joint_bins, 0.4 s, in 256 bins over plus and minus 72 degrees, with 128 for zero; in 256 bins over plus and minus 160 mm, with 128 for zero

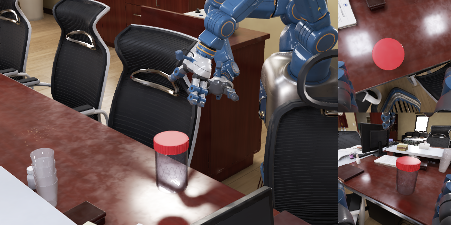R joints -7 79 27 109 137 50 -120, 396 294 228, 30 95 -8, 95 -31 -3, 115, tips 0 -80 111, 15 76 115, -15 76 115. L joints 24 18 -12 98 -1 27 84, 487 493 330, 47 11 -88, 50 -85 16, 115, tips 0 79 111, 15 -75 115, -15 -75 115. Torso joints 234. Camera 473 1911 873, 4 -92 -40, -100 -4 -2

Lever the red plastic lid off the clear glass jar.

114 132 126 114 149 124 122 255 128 128 128 128 128 128 128 128 128 104 135 108 123 102 130 159 255 128 128 128 128 128 128 128 128 128 128
